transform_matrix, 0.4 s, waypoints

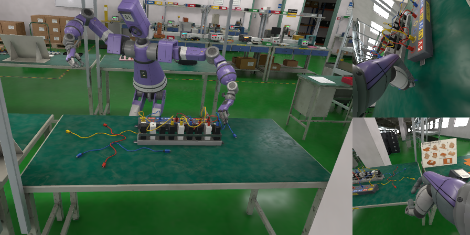R 406 -291 267, -5 63 -77, 100 3 -3, 9, tips 17 30 107, 18 64 108, 6 44 74, -10 40 66. L 391 655 41, 22 30 -93, -81 58 0, 0, tips 12 -40 124, 16 -52 126, 6 -45 63, -10 -43 56. Base. Camera 1883 639 692, -90 -18 -40, -22 97 7
right matrix: -0.006 0.999 -0.045 0.406 0.774 0.033 0.632 -0.291 0.633 -0.032 -0.774 0.267; gripper: 0.009; thumb: 0.017 0.030 0.107; index: 0.018 0.064 0.108; middle: 0.006 0.044 0.074; ring: -0.010 0.040 0.066
left matrix: -0.540 -0.813 0.218 0.391 -0.754 0.582 0.304 0.655 -0.374 0.000 -0.927 0.041; gripper: 0.000; thumb: 0.012 -0.040 0.124; index: 0.016 -0.052 0.126; middle: 0.006 -0.045 0.063; ring: -0.010 -0.043 0.056
base: 0.000 0.000 0.000

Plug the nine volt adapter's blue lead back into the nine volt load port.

right thumb: 0.018 0.030 0.107; middle: 0.006 0.043 0.073
left matrix: -0.541 -0.813 0.217 0.377 -0.754 0.583 0.304 0.642 -0.373 0.000 -0.928 0.026; thumb: 0.017 -0.059 0.117; index: 0.020 -0.032 0.117; middle: 0.006 -0.044 0.063; ring: -0.010 -0.042 0.056
